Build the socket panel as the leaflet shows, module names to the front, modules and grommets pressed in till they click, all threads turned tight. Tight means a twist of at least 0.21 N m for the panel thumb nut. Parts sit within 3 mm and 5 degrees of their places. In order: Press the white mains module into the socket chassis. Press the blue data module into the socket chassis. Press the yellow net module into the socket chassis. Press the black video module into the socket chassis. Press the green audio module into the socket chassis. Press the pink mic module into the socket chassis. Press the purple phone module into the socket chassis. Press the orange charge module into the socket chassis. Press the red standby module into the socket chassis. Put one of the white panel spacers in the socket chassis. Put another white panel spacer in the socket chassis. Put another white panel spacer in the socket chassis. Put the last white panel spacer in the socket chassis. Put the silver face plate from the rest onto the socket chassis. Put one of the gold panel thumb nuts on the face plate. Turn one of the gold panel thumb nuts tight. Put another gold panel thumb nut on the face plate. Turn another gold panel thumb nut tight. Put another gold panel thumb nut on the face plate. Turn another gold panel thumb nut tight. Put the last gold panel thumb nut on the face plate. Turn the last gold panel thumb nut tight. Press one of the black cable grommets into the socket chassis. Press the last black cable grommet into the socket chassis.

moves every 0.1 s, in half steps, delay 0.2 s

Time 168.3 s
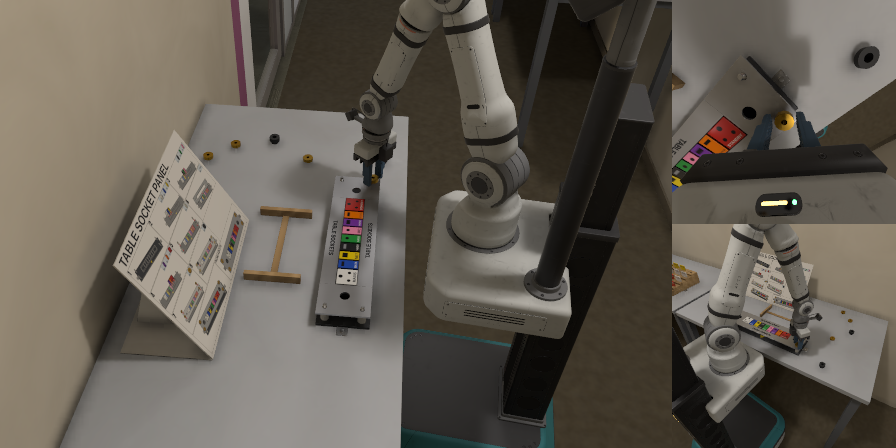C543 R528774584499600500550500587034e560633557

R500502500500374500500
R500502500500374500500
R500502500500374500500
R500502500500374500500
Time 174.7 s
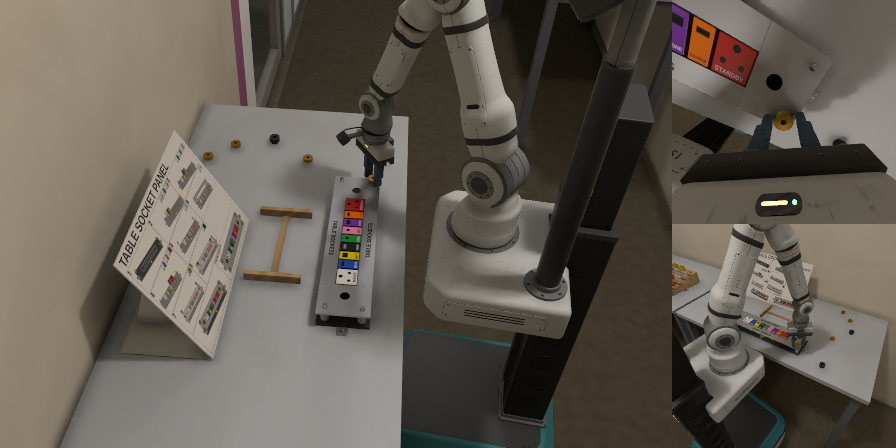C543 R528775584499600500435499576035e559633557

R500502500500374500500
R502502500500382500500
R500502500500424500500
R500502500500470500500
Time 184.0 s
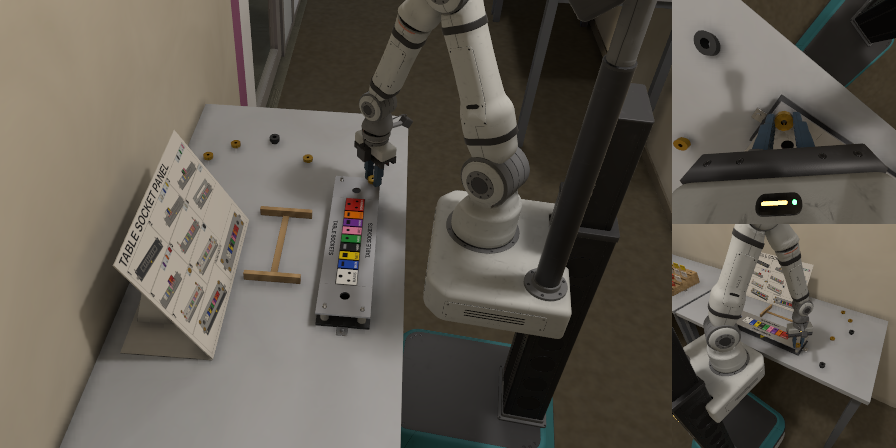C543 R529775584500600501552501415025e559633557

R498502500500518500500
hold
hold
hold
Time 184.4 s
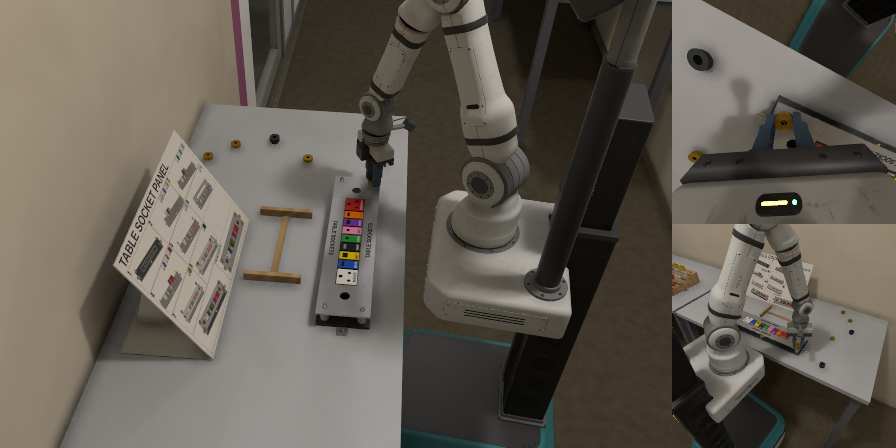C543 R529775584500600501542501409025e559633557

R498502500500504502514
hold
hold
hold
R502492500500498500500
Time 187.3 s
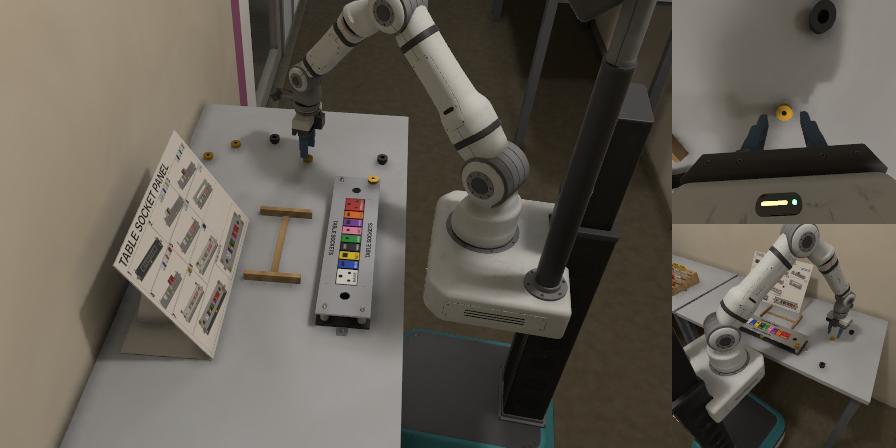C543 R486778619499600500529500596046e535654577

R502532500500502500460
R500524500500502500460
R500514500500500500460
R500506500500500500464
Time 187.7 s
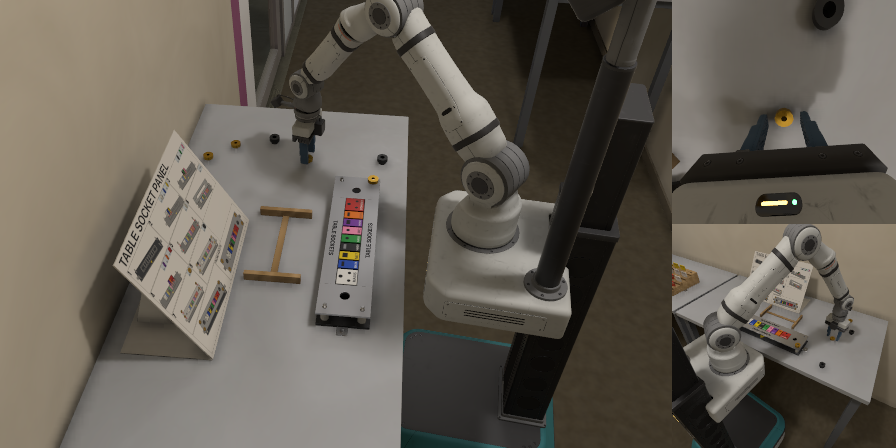C543 R486784619499600501530500595041e533657578

hold
hold
hold
hold
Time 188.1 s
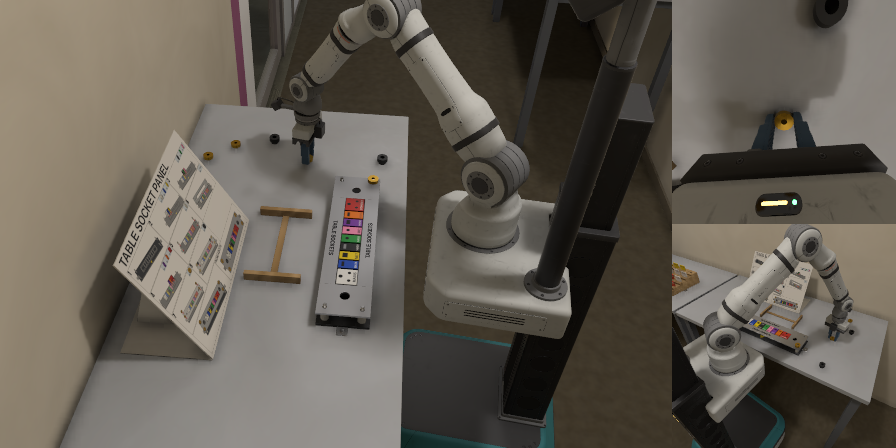C543 R486785619499600501530500595026e533658579

hold
R500488500500496500500
R502470496500486500500
R508458487502458500500
R517458476502428500500
R525462463500406500500
R532464454498398500500
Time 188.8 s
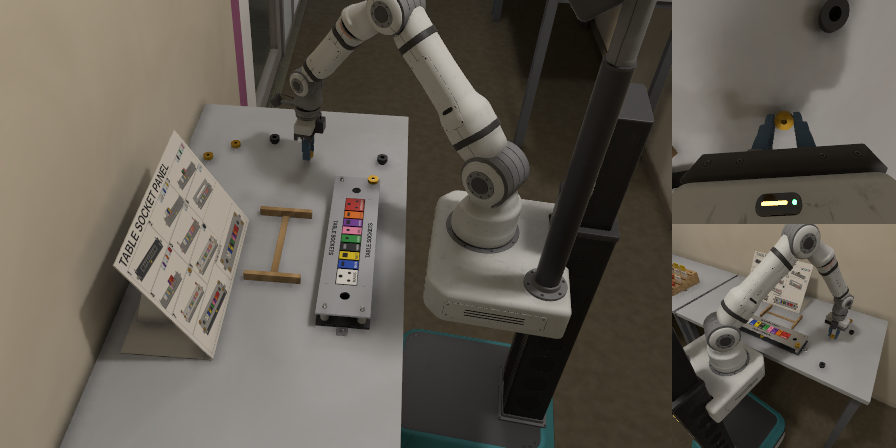C543 R487779618499600501510499599026e537652575

R537470446500394498500
R539474442500394498500
R539480442500394500500
R539484442498394500500
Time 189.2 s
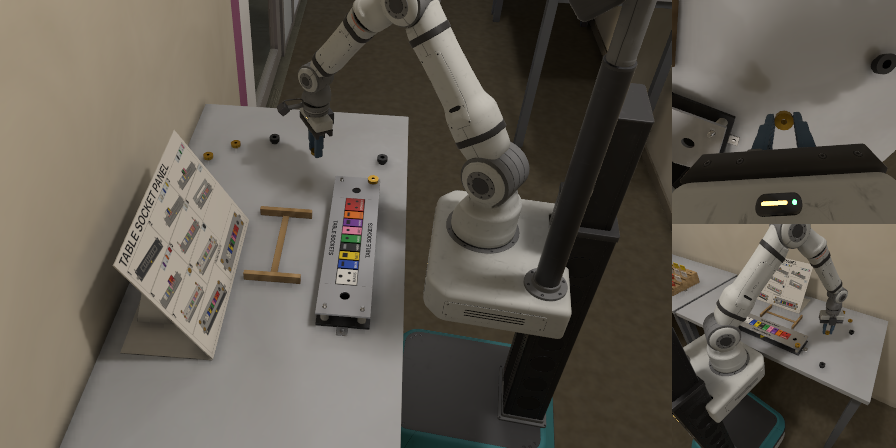C543 R493772608499600501442498581026e543644567

R539488442500394500500
R539490442500394500500
R537496448500394500500
R534502452500398498500
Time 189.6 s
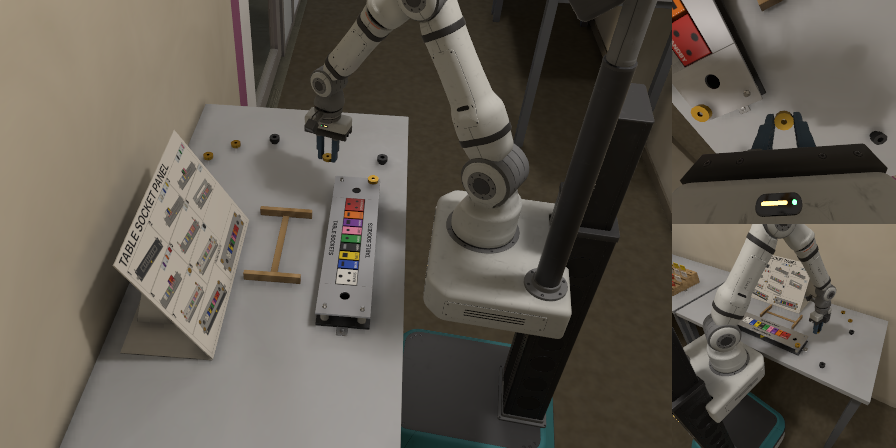C543 R501768596498600501402498520026e550637559

R527508461500410498500
R520512472498426500500
R510514485498448500500
R505512495500468500500
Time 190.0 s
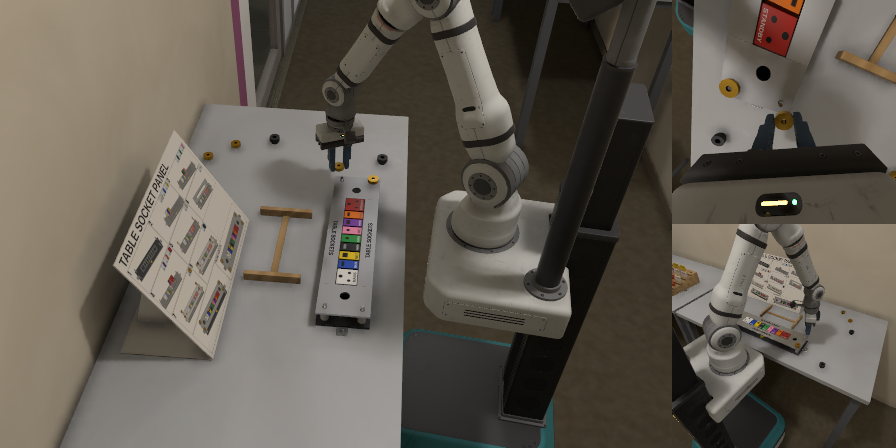C543 R508768587499600501411500454026e553635555

R502508496500486500500
hold
R500502500500500500500
hold
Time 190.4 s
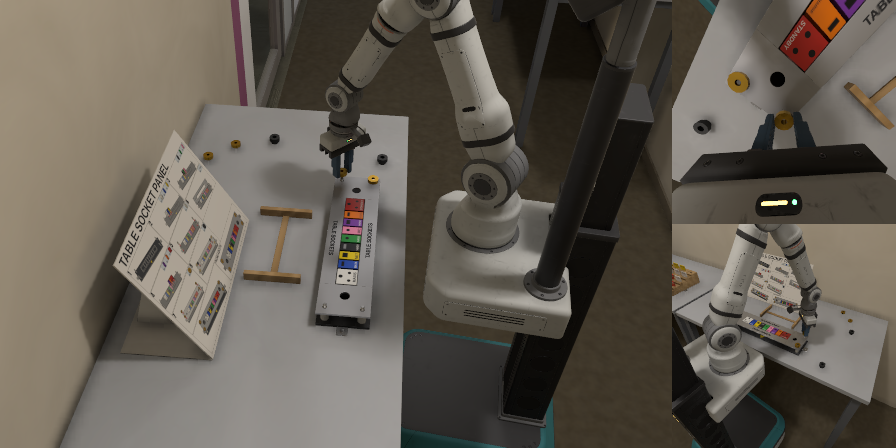C543 R509770585499600500423499437026e552635556

hold
R500504500
R500508502
R500510502
R500512500
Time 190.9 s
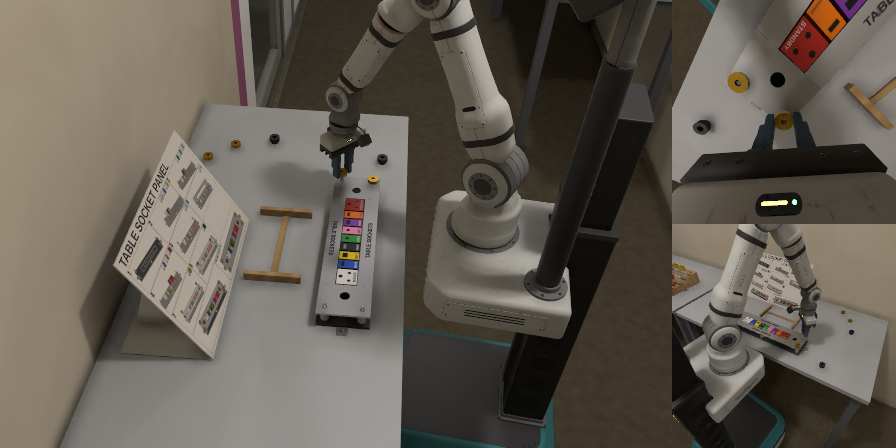C543 R509771585499600500423499437026e552636556

R500514500
R500514500
hold
R500504500
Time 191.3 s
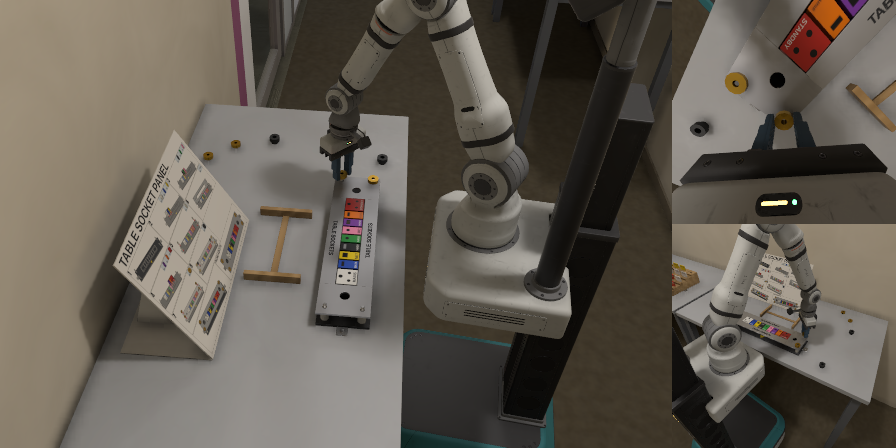C543 R509773586499600500423499437026e550637557

R500502500
hold
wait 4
R498504500500548500505
R498504500500598500500
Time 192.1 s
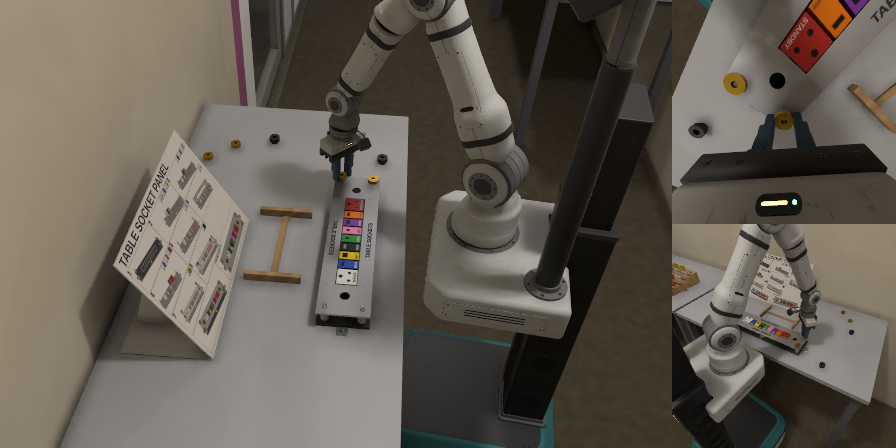C543 R509773585499600500423499437026e550637557

R498504500500624500500
R498504502500626500500
R498504502500626500500
R500504502500626500500
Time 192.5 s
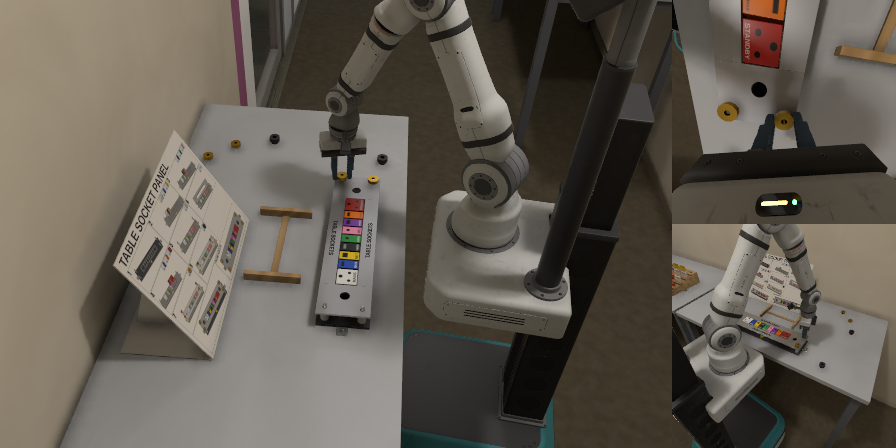C543 R509773585499600500400499508027e550637557

R500504502500626500500
R500504500500626500500
R500504500500626500500
R500504500500626500500
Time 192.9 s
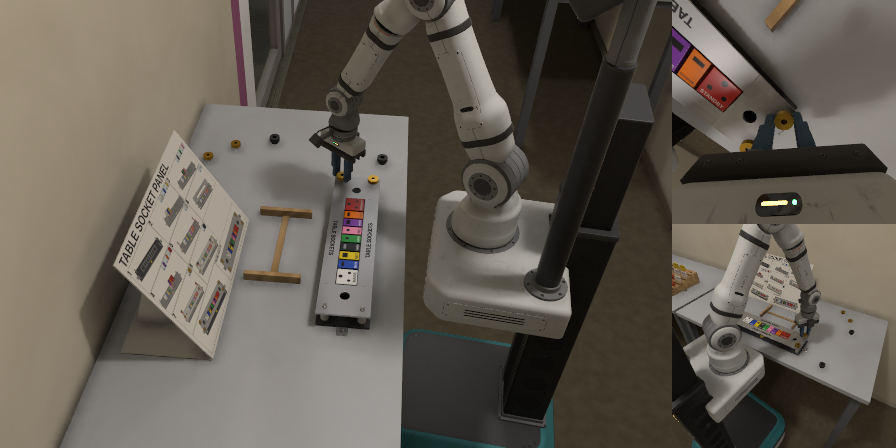C543 R508773586499600500443499582027e550637557

R500504500500626500500
R500504500500626500500
R500504500500626500500
R500504500500624500500
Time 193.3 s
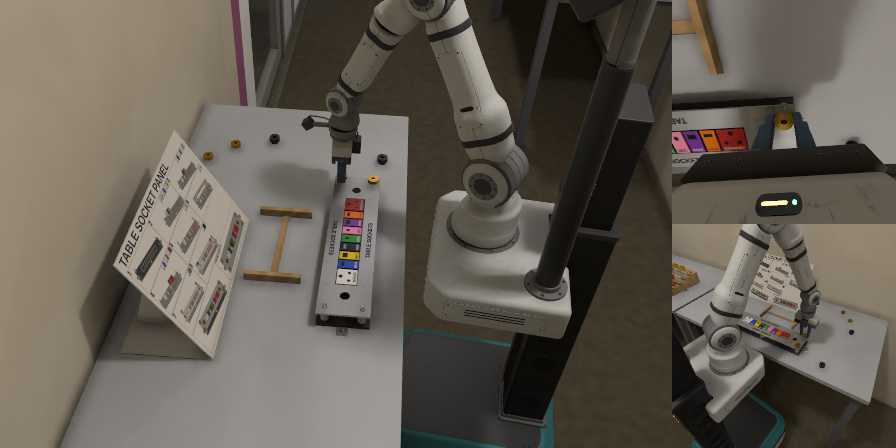C543 R508773586499600501528500596027e550637557

R500504500500624500500
R500504498500626500500
R500504498500626500500
R500504498498626500500
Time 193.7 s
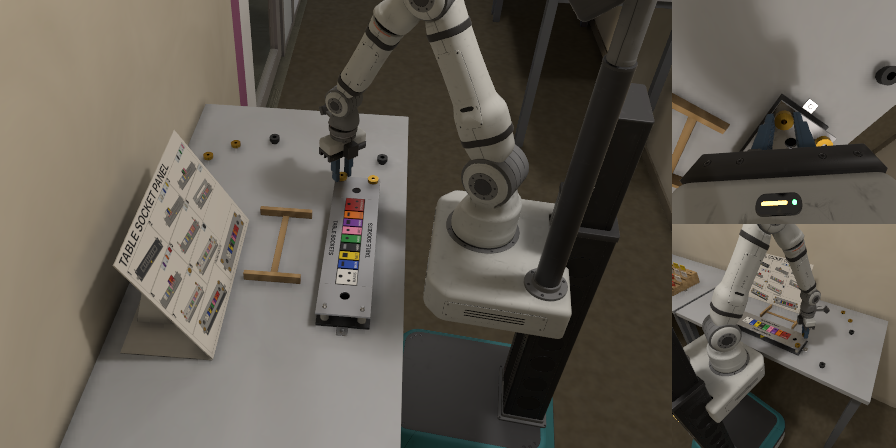C543 R509773586499600501592500539027e550637557

R500504498498626500500
R498504498500626500500
R498504498500624500500
R498504498500624500500
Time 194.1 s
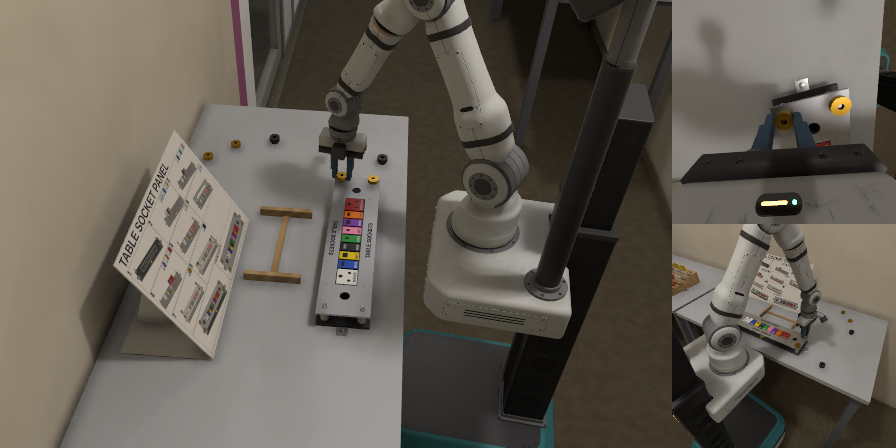C543 R509773586500600501588501453027e550637557

R498504498500626502500
R498504500500626502500
R498504500500626502500
R498506500500610500510
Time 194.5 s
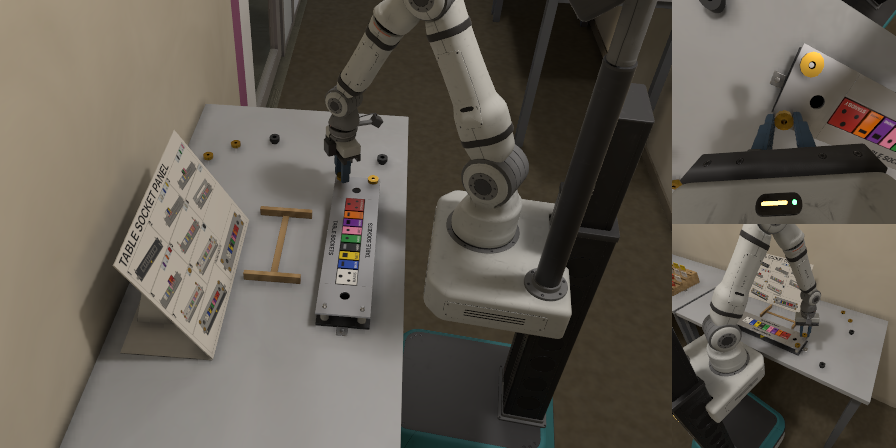C543 R509774586499600500520500402027e550637557

R498506500500528500508
R498504500500436500500
R498504500500384500500
R500502500500374500500
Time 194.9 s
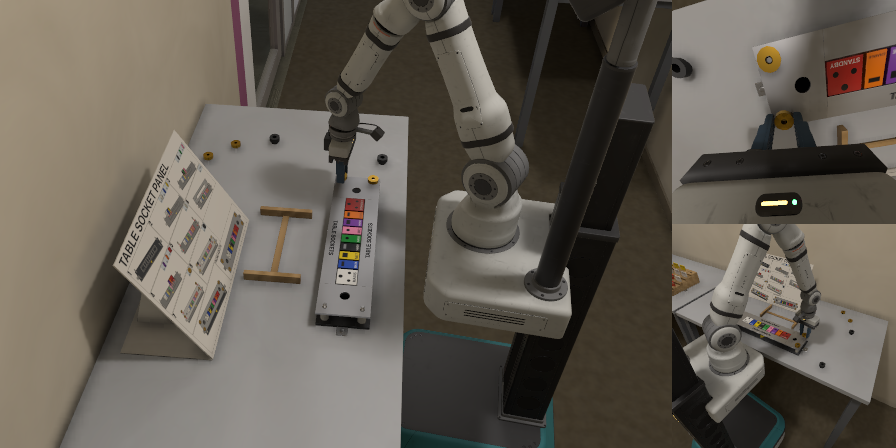C543 R508774586499600500496500400035e549637557

R500502500500374500500
R500502500500374500500
R500502500500374500500
R500502500500374500500
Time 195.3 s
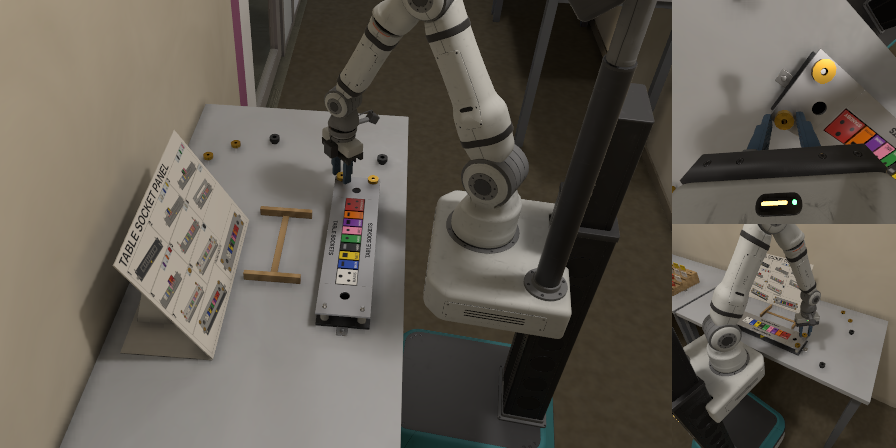C543 R508774586500600501575501434035e549637557

R500502500500374500500
R500502500500374500500
R502502500500374500500
R500502500500374500500
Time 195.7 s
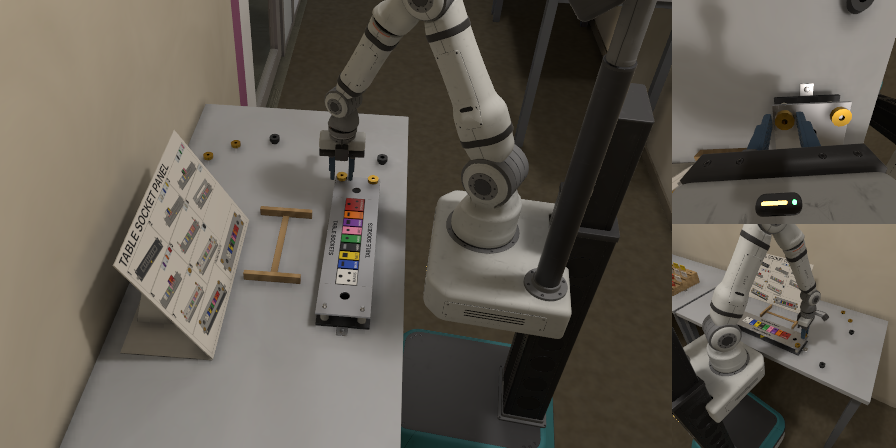C543 R508774586499600501599501517035e549637557

R500502500500374500500
R500502500500374500500
R500502500500374498500
R500502500500374498500
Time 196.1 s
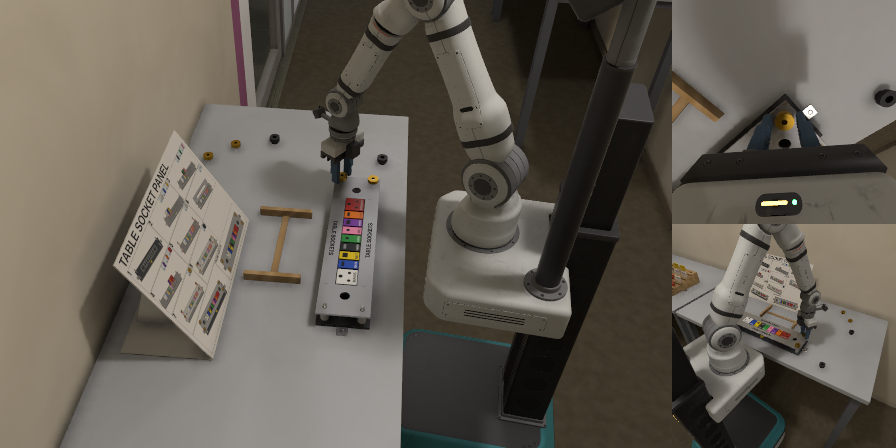C543 R508774586499600501549500587035e550637557

R500502500500374500500
R500502500500374500500
R500502500500374500500
R500502500500374500500
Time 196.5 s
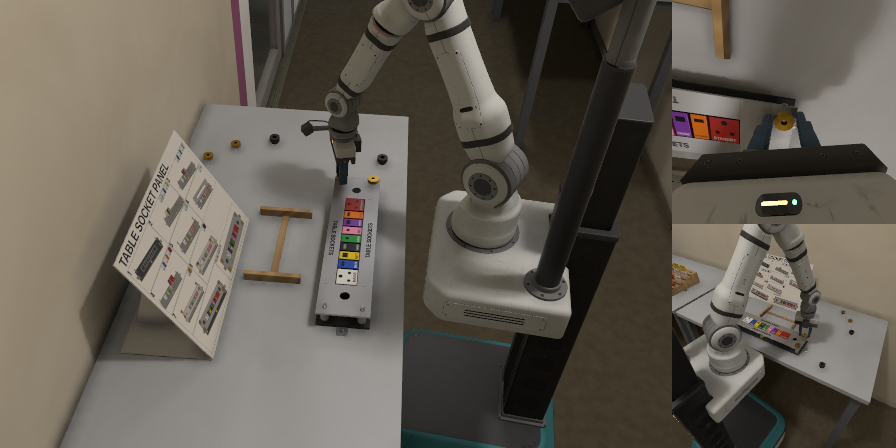C543 R508774586499600501462499593035e549637557

R500502500500374500500
R500502500500374500500
R500502500500374500500
R500502500500374500500
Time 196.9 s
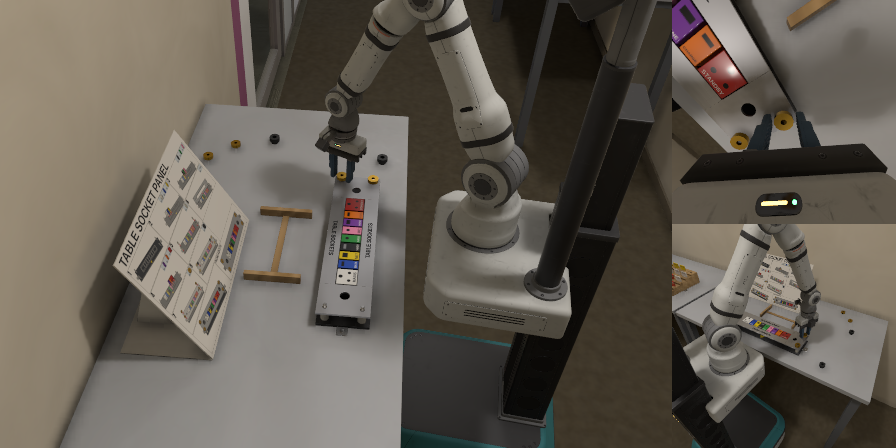C543 R508774586499600500404499529035e549637557

R502502500500374500500
R500502500500382500500
R500502500500424500500
R500502500500468500500
